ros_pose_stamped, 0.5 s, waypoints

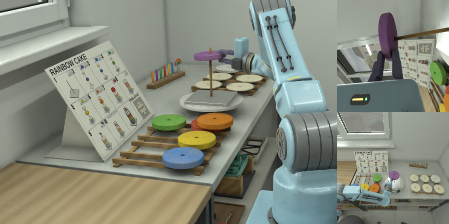R 410 -637 197, 95 -30 5, 5 -1 -100, 18. Base. Camera -27 976 570, 35 -88 -31, -93 -35 -5
pose: {position: {x: 0.4103, y: -0.6371, z: 0.1967}, orientation: {x: -0.408, y: 0.556, z: -0.582, w: 0.431}}
gripper: {position: 0.0180}
base: {forward: 0.0000, left: 0.0000, turn_left: 0.000}

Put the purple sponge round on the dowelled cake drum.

pose: {position: {x: 0.4095, y: -0.6383, z: 0.0799}, orientation: {x: -0.425, y: 0.579, z: -0.559, w: 0.414}}
gripper: {position: 0.0174}
